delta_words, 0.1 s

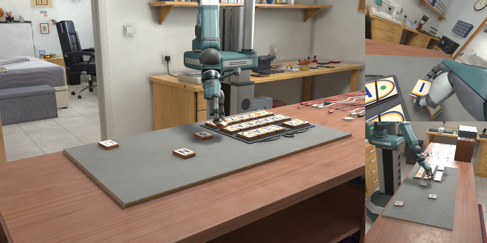R 117 310 1126, 21 95 -21, -32 -13 -94, 34, tips 16 12 124, 15 77 125, 7 45 63. Base. Camera 384, 0 27 96, 100 1 0

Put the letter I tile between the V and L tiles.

R right 73 up 2 away 19 tipaway 2 ccw 14 tipleft 8 close 15t502521497i502479496m500500500 B500500500
